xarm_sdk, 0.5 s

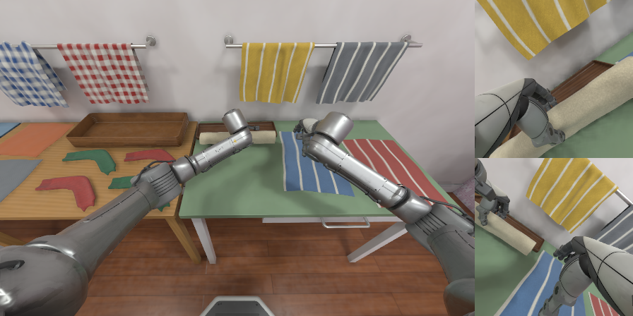R 697 -259 945, 21 0 -98, 98 0 21, 104, tips 9 -10 133, 25 112 135, 7 113 136, -11 113 132. L 834 -5 870, 19 0 -98, -98 -2 -19, 42, tips 13 -17 135, 26 -76 136, 7 -76 136, -11 -76 132. Base. Head 0 46. Camera 137 -2 1426, 69 0 -72, 0 -100 0
right.set_servo_cartesian([696.9, -258.8, 944.5, 167.8, -0.2, 89.9])
right.set_gripper_position(850)
right.move_thumb(8.8, -10.0, 133.0)
right.move_index(24.6, 112.4, 134.9)
right.move_middle(6.9, 113.1, 135.5)
right.move_ring(-11.1, 113.0, 131.5)
left.set_servo_cartesian([834.4, -5.2, 869.5, -168.9, -0.1, -88.9])
left.set_gripper_position(348)
left.move_thumb(13.0, -17.3, 134.8)
left.move_index(25.8, -75.7, 136.0)
left.move_middle(6.9, -76.3, 136.0)
left.move_ring(-11.3, -75.8, 131.5)
base.move(0.0, 0.0, 0.0)
head.move(0.0, 45.8)

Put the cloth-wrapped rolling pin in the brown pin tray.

right.set_servo_cartesian([697.2, -258.8, 944.2, 167.9, -0.2, 89.9])
right.move_thumb(8.5, -10.1, 132.9)
right.move_index(24.5, 112.3, 134.9)
right.move_middle(6.9, 112.9, 135.6)
right.move_ring(-11.0, 112.9, 131.8)
left.set_servo_cartesian([834.6, -5.3, 870.1, -168.9, 0.0, -88.9])
left.set_gripper_position(228)
left.move_thumb(17.1, -52.4, 125.7)
left.move_index(23.7, -57.3, 131.0)
left.move_middle(6.5, -65.7, 132.9)
left.move_ring(-11.7, -71.5, 130.5)
base.move(14.1, 0.0, 0.0)
